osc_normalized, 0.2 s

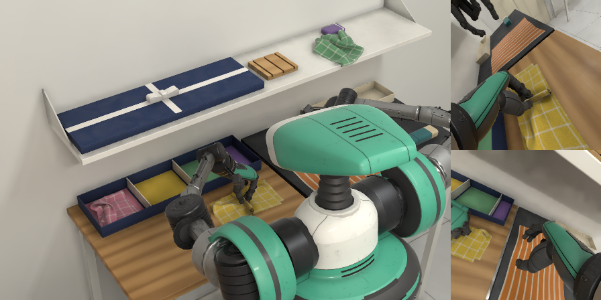R 524 -340 924, 0 17 -98, 99 -17 -3, 50, tips 15 14 125, 24 79 126, 7 79 126, -10 40 66, -21 39 60. L 548 -142 795, 0 0 -100, 3 100 0, 0, tips 15 -35 125, 24 -48 125, 6 -51 124, -10 -41 57, -21 -40 52. Base. Camera -683 749 2119, 66 -44 -60, -55 -83 0

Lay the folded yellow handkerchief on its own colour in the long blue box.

[0.000, 0.000, 0.000, 0.000, 0.000, 0.000, -0.04, 0.000, 0.000, 0.000, 0.000, 0.000, 0.000, 0.000, 0.000, 0.000, 0.000, 0.000, 0.000, 0.000, 0.000, 0.000, -0.010, 0.005, 0.054, 0.000, 0.000, 0.000, 1.00, 0.000, 0.000, 0.000, 0.000, 0.000, 0.000, 0.000, 0.000, 0.000, -0.006, -0.007, -0.007, -0.002, -0.006, -0.005, 0.000, 0.000, 0.000]
